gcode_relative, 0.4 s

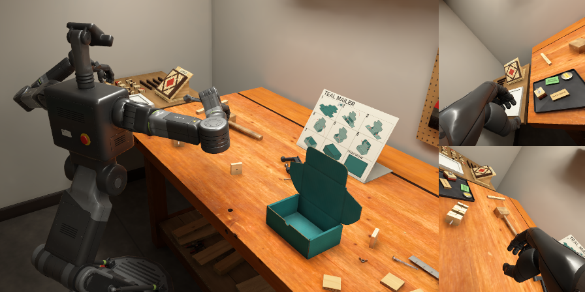R 378 -327 201, 17 4 -99, 95 25 17, 26, tips 15 26 124, 21 68 126, 4 67 126, -12 68 122, -27 70 109. L 420 335 259, 26 -1 -96, -96 0 -26, 26, tips 15 -26 124, 21 -67 125, 4 -67 125, -12 -67 121, -27 -70 109. Base. Camera -994 -1155 934, 76 45 -46, 51 -86 0

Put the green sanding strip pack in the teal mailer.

T1 G91 G1 X-0.2 Y0.1 Z0.1 A0.0 B0.0 C0.0 S26.9
T2 G91 G1 X-0.2 Y0.1 Z0.0 A0.0 B0.0 C0.0 S26.5
M100 (base) 17.4 62.2 2.9
